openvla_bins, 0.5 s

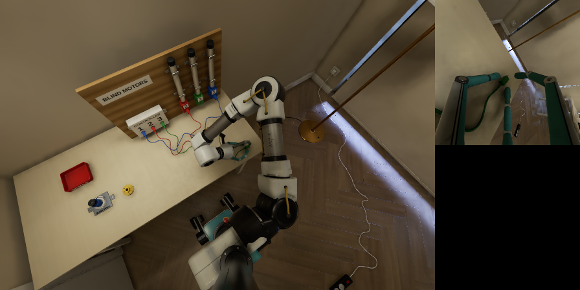R 158 8 945, 73 -15 67, 66 44 -61, 37, tips 0 -26 199, 22 13 199, -20 11 200. Camera 913, 0 -36 -93

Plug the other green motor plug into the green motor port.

129 131 137 128 128 128 28 128 133 128 123 125 128 134 124 128
